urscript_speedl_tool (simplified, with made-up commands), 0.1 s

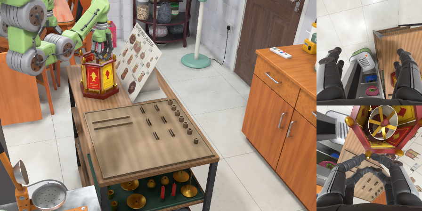R -234 787 1578, 0 100 0, 64 0 77, 10, tips 18 -15 146, 18 12 146, -18 5 146, -18 -6 145. L -570 858 1900, 0 100 -1, 99 0 12, 126, tips 18 74 147, 18 -74 147, -18 -74 147, -18 74 147. Base. Camera 1028, 2 56 83, 100 -4 0

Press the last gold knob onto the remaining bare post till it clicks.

right: speedl(in_tool([-0.008, 0.008, 0.012, 0.04, -0.01, 0.00]), a=5)
right: rq_move(255)
right: set_thumb([0.000, 0.000, 0.000])
right: set_index([0.000, 0.000, 0.000])
right: set_middle([0.000, 0.000, 0.000])
right: set_ring([0.000, 0.000, 0.000])
left: speedl(in_tool([0.000, 0.000, 0.000, 0.00, 0.00, 0.00]), a=5)
left: rq_move(0)
left: set_thumb([0.000, 0.000, 0.000])
left: set_index([0.000, 0.000, 0.000])
left: set_middle([0.000, 0.000, 0.000])
left: set_ring([0.000, 0.000, 0.000])
set_base([0.000, 0.000, 0.00])
